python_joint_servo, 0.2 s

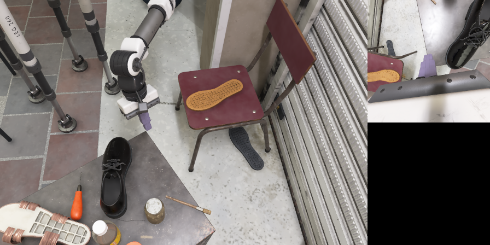R joints -46 90 93 118 109 77 -60, 735 -117 609, 33 -9 -94, -25 -97 1, 0. Torso joints 359. Camera 1094 -413 1388, -31 42 -86, 77 63 3
arm.servo_j([-0.802, 1.565, 1.623, 2.056, 1.899, 1.337, -1.042])
arm.gripper.move(0.000)
torso.move(0.359)

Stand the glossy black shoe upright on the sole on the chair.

arm.servo_j([-0.767, 1.570, 1.612, 2.054, 1.881, 1.332, -1.000])
arm.gripper.move(0.041)
